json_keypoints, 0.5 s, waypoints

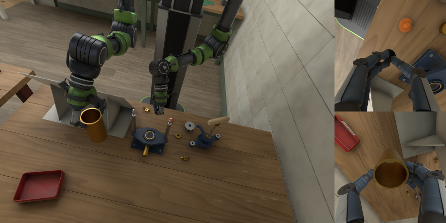R 620 -199 249, 0 0 -100, -98 21 0, 61, tips 0 -40 145, 12 38 146, -12 39 147. L 382 8 73, -3 -1 -100, 88 47 -4, 1, tips 0 9 145, 12 -11 147, -12 -7 146. Base. Camera 903 57 742, -62 0 -79, -18 97 14
{"right": {"points": [620.4, -198.9, 369.4, 659.7, -207.3, 249.3, 580.3, -190.1, 249.5], "thumb": [0.0, -39.6, 145.1], "index": [11.5, 38.3, 146.3], "middle": [-11.5, 39.1, 146.7]}, "left": {"points": [386.1, 9.6, 192.6, 391.4, 12.8, 72.3, 373.1, 2.9, 73.0], "thumb": [0.0, 9.2, 145.1], "index": [11.5, -10.8, 146.6], "middle": [-11.5, -6.7, 146.2]}, "base": [0.0, 0.0, 0.000]}

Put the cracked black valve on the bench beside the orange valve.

{"right": {"points": [620.4, -199.0, 371.3, 652.4, -205.7, 251.2, 587.8, -191.7, 251.4], "thumb": [0.0, -12.7, 139.3], "index": [11.5, 15.7, 142.2], "middle": [-11.5, 16.4, 141.8]}, "left": {"points": [369.4, 12.9, 149.0, 372.9, 15.1, 28.7, 355.0, 6.4, 29.7], "thumb": [0.0, 6.8, 144.1], "index": [11.5, -8.3, 146.1], "middle": [-11.5, -5.0, 145.4]}, "base": [-0.2, 0.1, 0.000]}
